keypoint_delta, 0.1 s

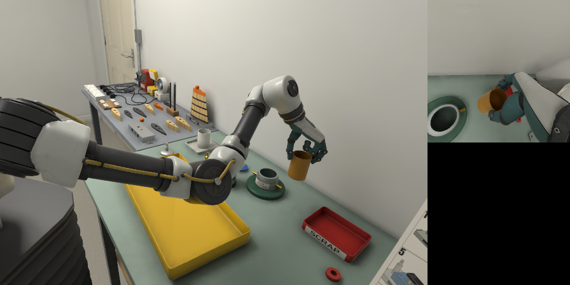R 294 366 642, 0 100 0, 100 0 -7, 50, tips 15 14 125, 23 79 126, 6 79 125, -10 42 57, -22 41 52. Base. Camera 552, 4 47 88, 100 -8 0

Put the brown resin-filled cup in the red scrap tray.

R534487457515500502485500497t501512499i499493499m500495499r500501498l500501499 B500500500
